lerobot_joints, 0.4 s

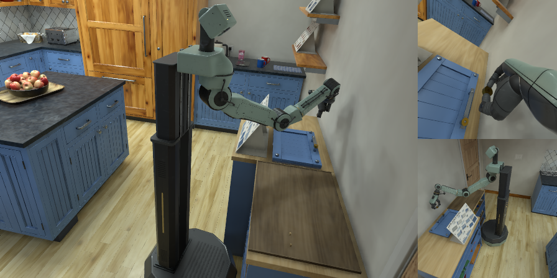R joints -43 60 63 25 -92 -34, 568 592 247, 0 3 -100, 9 100 3, 9, tips 23 36 128, 24 74 131, 8 54 76, -13 52 68. Torso joints 635. Base. Camera 421 -1133 912, -26 84 -48, 94 33 6
{"j1.pos": -42.9, "j2.pos": 59.9, "j3.pos": 63.1, "j4.pos": 24.9, "j5.pos": -92.2, "j6.pos": -33.8, "grip.pos": 8, "thumb_x.pos": 22.8, "thumb_y.pos": 35.7, "thumb_z.pos": 128.5, "index_x.pos": 23.6, "index_y.pos": 74.5, "index_z.pos": 130.8, "middle_x.pos": 8.1, "middle_y.pos": 54.1, "middle_z.pos": 75.6, "ring_x.pos": -13.4, "ring_y.pos": 51.8, "ring_z.pos": 67.7, "t1.pos": 635.4, "forward.pos": 0.0, "left.pos": 0.0, "turn_left.pos": 0.0}

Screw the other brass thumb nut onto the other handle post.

{"j1.pos": -46.1, "j2.pos": 70.5, "j3.pos": 42.5, "j4.pos": 23.5, "j5.pos": -80.9, "j6.pos": -35.8, "grip.pos": 0, "thumb_x.pos": 23.8, "thumb_y.pos": 47.5, "thumb_z.pos": 123.8, "index_x.pos": 26.6, "index_y.pos": 60.5, "index_z.pos": 122.8, "middle_x.pos": 8.2, "middle_y.pos": 53.3, "middle_z.pos": 76.1, "ring_x.pos": -13.4, "ring_y.pos": 51.9, "ring_z.pos": 67.7, "t1.pos": 635.4, "forward.pos": 0.0, "left.pos": 0.0, "turn_left.pos": 0.0}
